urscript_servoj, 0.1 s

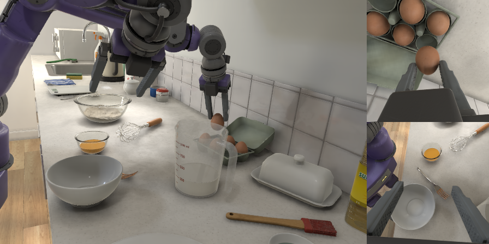R joints -14 16 90 40 105 77, 375 76 239, -48 54 -69, 82 55 -14, 80. L joints 15 26 98 -17 70 -115, 567 407 107, 15 35 -92, -96 27 -6, 37. Torso joints 300. Camera 579 -457 359, -13 94 -31, 99 15 6
servoj([-0.2444, 0.2831, 1.5630, 0.6914, 1.8271, 1.3388]) # right
rq_move(0) # right
servoj([0.2604, 0.4624, 1.7157, -0.2964, 1.2187, -2.0146]) # left
rq_move(137) # left
set_torso([0.300])

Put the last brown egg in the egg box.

servoj([-0.2446, 0.2821, 1.5634, 0.6918, 1.8273, 1.3389]) # right
servoj([0.2448, 0.4928, 1.7152, -0.3565, 1.2351, -2.0299]) # left
rq_move(143) # left
